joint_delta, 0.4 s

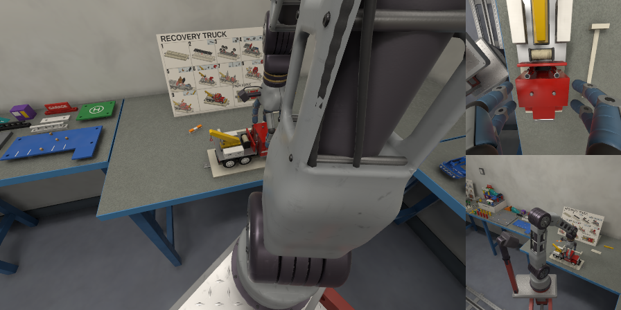R joints 48 1 135 0 43 -17, 537 -252 908, 0 -1 -100, 86 -51 0, 95, tips 18 -56 146, 18 54 147, -18 54 147, -18 -56 147. Torso joints 300. Base. Camera 299 134 1271, 48 -48 -73, -71 -70 0

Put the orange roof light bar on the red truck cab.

R500483486500533500505t500498500i500504500m500503500r500497500 B500500500
